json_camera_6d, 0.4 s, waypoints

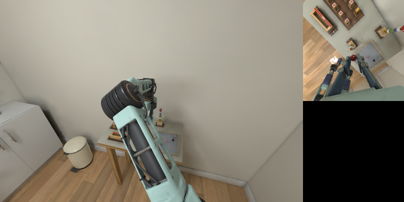R -16 142 801, 1 85 52, 65 -40 65, 24. Base. Camera 754, 0 -85 -52
{"arm": {"position": [-0.016, 0.142, 0.801], "rotation": [-0.764, -0.330, 0.554, 0.645, -0.400, 0.651], "gripper": 0.024}, "base": [0.000, 0.000, 0.000]}

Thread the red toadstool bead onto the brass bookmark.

{"arm": {"position": [-0.020, 0.137, 0.800], "rotation": [-0.764, -0.333, 0.552, 0.645, -0.398, 0.652], "gripper": 0.023}, "base": [0.000, 0.000, 0.000]}
